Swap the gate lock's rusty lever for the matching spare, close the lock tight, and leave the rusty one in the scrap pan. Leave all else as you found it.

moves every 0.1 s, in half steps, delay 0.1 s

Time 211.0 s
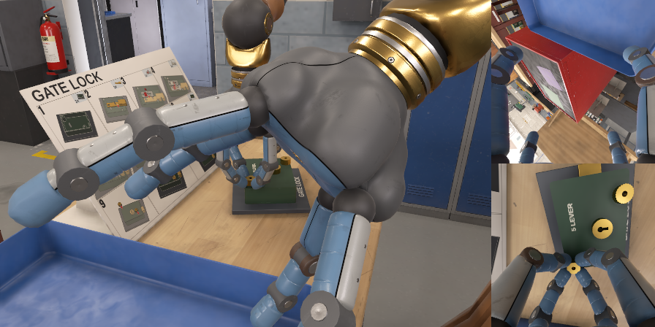C524 R502588425500600500544500410017t500482676i519499677m500519677r482499677e553477506 L491544304428564474553575540195t500610679i610500679m500390679r390500679e640519352

R501496498502604501500m499488494e533542490
R501496498499606502500
R500496500499608502500e536542487
R500496500499610502500
R498496499501610503500
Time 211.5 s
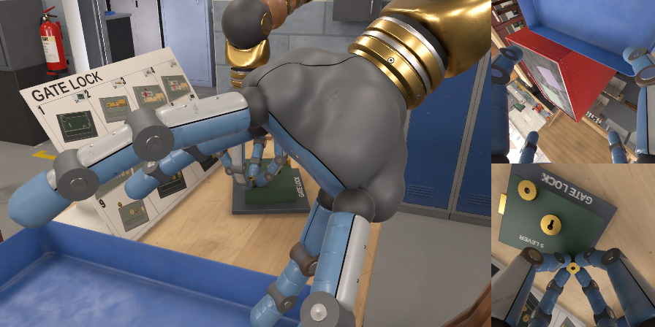C524 R502588425501600500449501414017t500481677i519499677m500518677r482498677e563489504 L491544304428564474553575540195t500610679i610500679m500390679r390500679e640519352

R499496497502608501500e536536476
R501496498500610500500t500507497m499490495r510503495
R500496500499612502500e539536473
R500496500501614503500
R500496500501614503500e535534465
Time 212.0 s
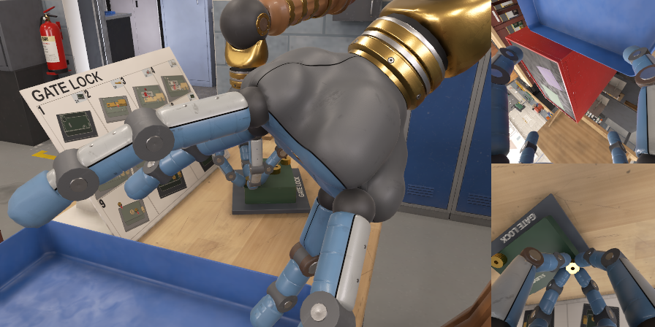C524 R502588425501600500400501501017t500481677i518500676m499518678r481498677e575500496 L491544304428564474553575540195t500610679i610500679m500390679r390500679e640519352

R500496500501612503500m501490494r511502494
R500496500499610502500e530526466
R500496500499608502500
R500496500501608503500
R500496500502608501500e521518469
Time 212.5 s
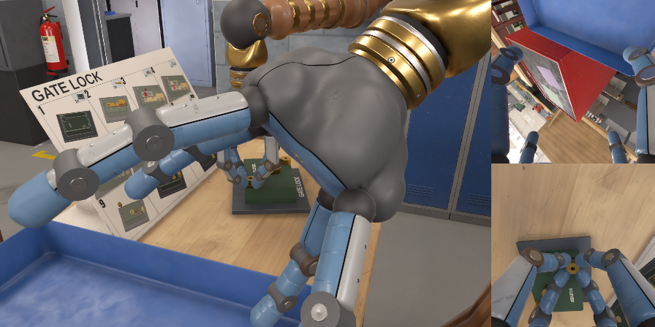C524 R502588425501600499450501587017t500482677i517500676m499519678r481499677e584507487 L491544304428564474553575540195t500610679i610500679m500390679r390500679e640519352

R500496500502606501500i491500495m501489494r512502493
R500496500499592502500
R500496500499552502500
hold
Ri491501495m499488494
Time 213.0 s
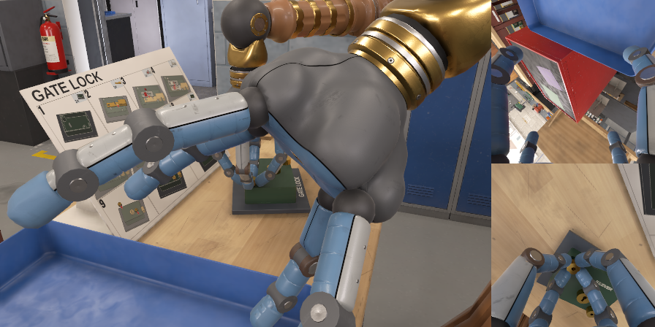C524 R502588425501600499521501598017t500483677i518500676m500519678r481500677e588510482 L491544304428564474553575540195t500610679i610500679m500390679r390500679e640519352

Rr512500494
Rt500503498i494501497m499492496r508500496
Rt500501499i499500499m500498499r502500499
R499494502t500499500i501500500m500501500r499500500
R501492503t500498500i501500500m501501500r499500500
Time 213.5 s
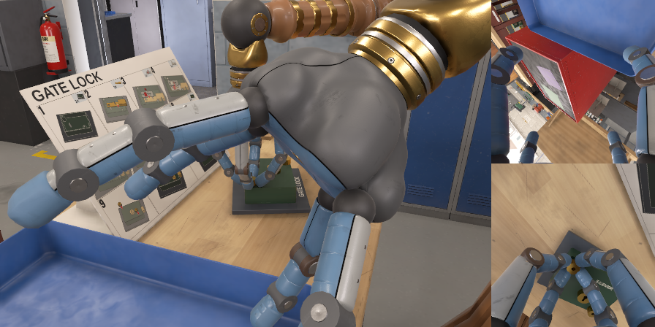C524 R501588425501600499521500598019t500482677i518500677m500520678r480500678e588510482 L491544304428564474553575540195t500610679i610500679m500390679r390500679e640519352

R501490503500488500500t500498500i502500500m501501499r499500499e490494509
R502492501500450500500t500497500i503500500m500502499r499500499e481488519
R502494501500414500500t500498500i502500500r498500499e476484526
R501496503500398500500
R501498503500396500500t500499501i501500501m500501501r499500501e470480532
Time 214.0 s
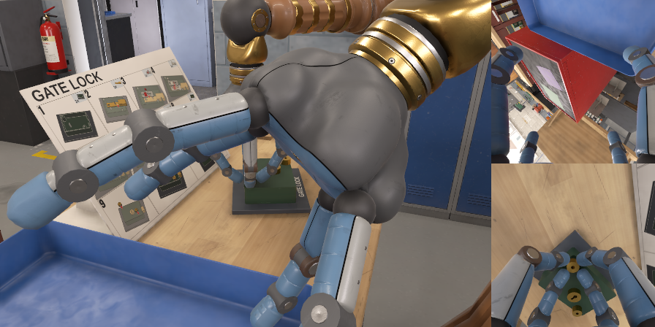C524 R501587425500600500475500597025t500479677i521500677m500523677r478500677e584507487 L491544304428564474553575540195t500610679i610500679m500390679r390500679e640519352

R504498501498394499500t500497501i503500501m500502501r498500501
R501498503498394499500t500497501i503500501r498500501e463472534
R502498501500392500500t500497501i503500501r498500501
R502498501500390500500e456464531
R504498501499390497500i502500501m500501501
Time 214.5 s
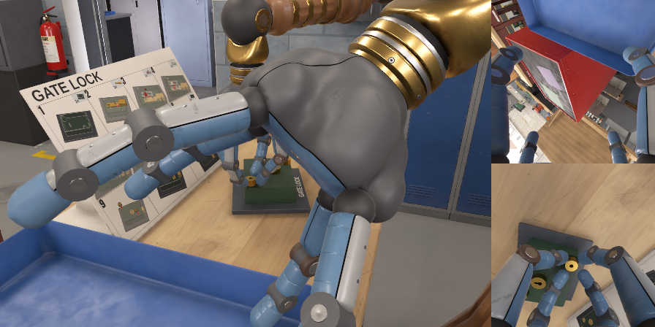C524 R501587425500600501404500528030t500475678i524500678m500525678r475500678e575500496 L491544304428564474553575540195t500610679i610500679m500390679r390500679e640519352

R501496503499390497500
R502498501500392500500m500501500e453458526
R502498501500394500500
R501496503499394497500
R502496501499394497500e455456514
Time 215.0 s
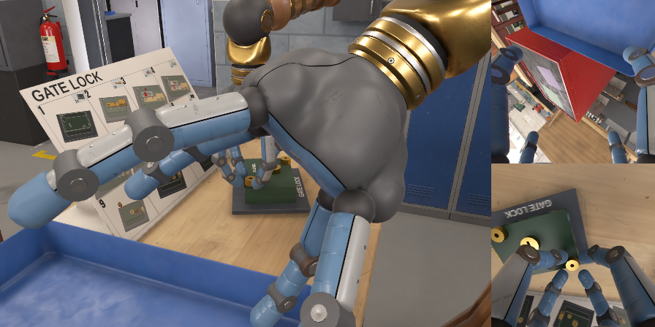C524 R501587425500600501428500431032t500475679i526500679m500526679r475500679e564489504 L491544304428564474553575540195t500610679i610500679m500390679r390500679e640519352

R502498501500394500500
R502498501500394500500
R502498501499396497500e460454506
R502498501499398497500
R501498503500400500500
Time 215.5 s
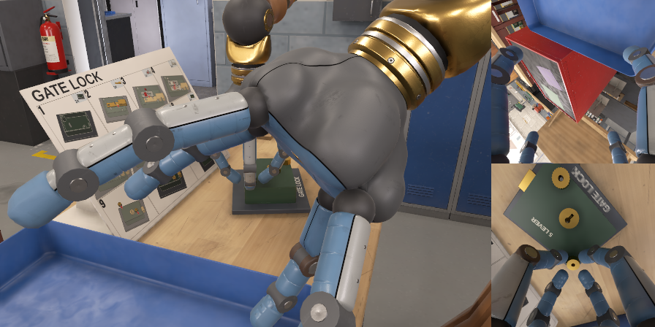C524 R501587425500600501520501402032t500475679i526500679m500526679r475500679e553477506 L491544304428564474553575540195t500610679i610500679m500390679r390500679e640519352

R502498501500400500500e465458499
R502496501500400500500
R502496501498400499500
R502498501498400499500e471462492
R502500501500400500500
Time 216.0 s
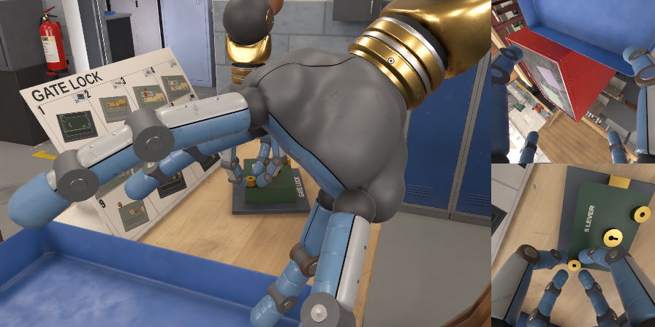C524 R501587425499600500592501461032t500475679i526500679m500526679r475500679e545466506 L491544304428564474553575540195t500610679i610500679m500390679r390500679e640519352

R501502503500402500500
R501504503500404500500t500501499i497500499m500497499r503500499
R504504501500404500500t500505498i492500497m500492497r508500497e477470482
R502502501500420500500t500504500i496500500m500496500r504500500
R502500501500458500500t500502501i498500501m500498501r502500501
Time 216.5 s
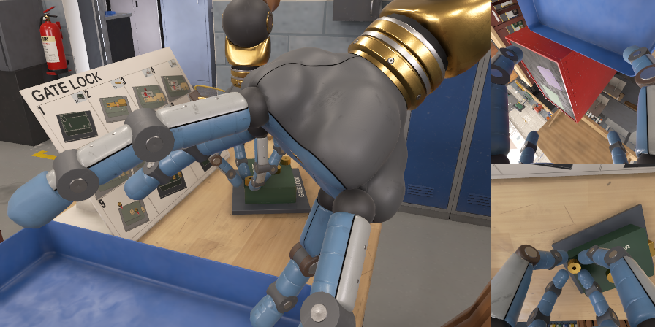C524 R501588425499600500586501551025t500478677i521500677m500522677r479500677e538458502 L491544304428564474553575540195t500610679i610500679m500390679r390500679e640519352

R502498501500488500500t500502502i498500502m500503502r502500502
Rt500499500i501500500m500501500r499500500
Rt500502498i496500497m500495497r504500497
Rt500505497i491500495m500489495r509500495
Rt500510496i486500493m500484493r514500493
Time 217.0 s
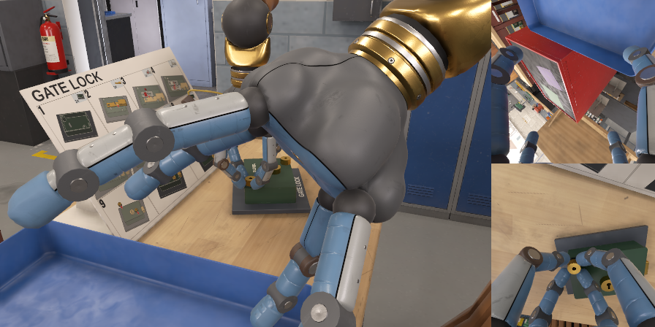C524 R501588425500600500580500560021t500481677i519500677m500521678r481500677e538458502 L491544304428564474553575540195t500610679i610500679m500390679r390500679e640519352

R502498501
Rr513501493
hold
R502498501500516500500
R502498501500554500500m501486493
R502498501500584500500m500486493e518526508
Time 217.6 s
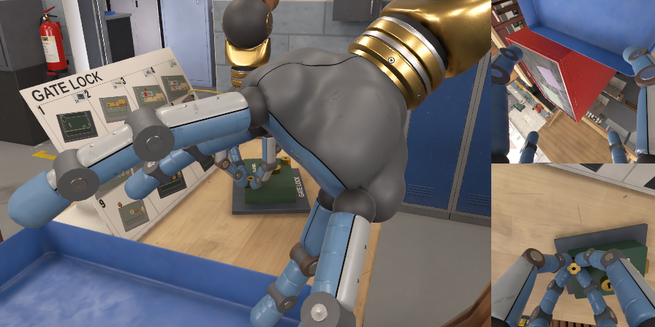C524 R501588425500600500586500551017t500483677i518499677m500520678r482500677e540460503 L491544304428564474553575540195t500610679i610500679m500390679r390500679e640519352

R502498501500596500500
R502498501499596502500
R502498501499598502500i487503493m498486493r512499494e523534508
R503498499500600500500
R501498498500600500500
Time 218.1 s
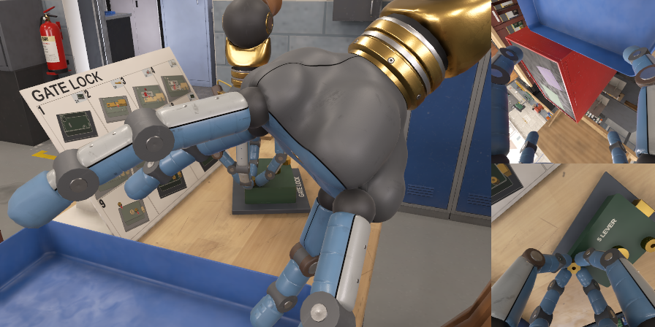C524 R501588425500600500593500463017t500483677i518499677m501519678r483500677e546469506 L491544304428564474553575540195t500610679i610500679m500390679r390500679e640519352

R501498498500600500500e528538499
R501498498499602502500
R501498498499602502500
R501498498500602500500i486503493m497487493r511499494e530538491
R501498498500602500500
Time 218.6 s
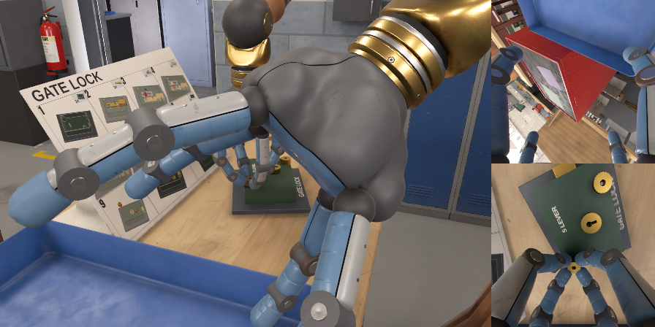C524 R501588425500600500521500402017t500483677i519499678m501519678r483500677e555480506 L491544304428564474553575540195t500610679i610500679m500390679r390500679e640519352

R501498498502604501500
R501498498501606503500e535542484
R499498497499606502500
R499498497499606502500
R501498498500606500500t500508495i486504492m497490494r511501494e536538476
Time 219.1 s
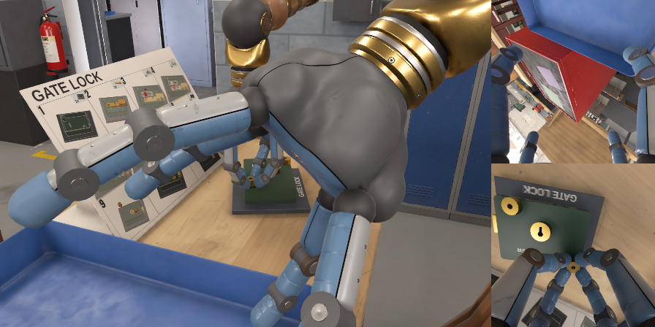C524 R502588425501600500428501430017t500482678i518499678m501518678r483498677e566492502 L491544304428564474553575540195t500610679i610500679m500390679r390500679e640519352

R501498498502608501500
R498498499501610503500e535536472
R498498499501610503500
R498498499501610503500i488503493m499490494r513502493e536532468
R500498500501610503500
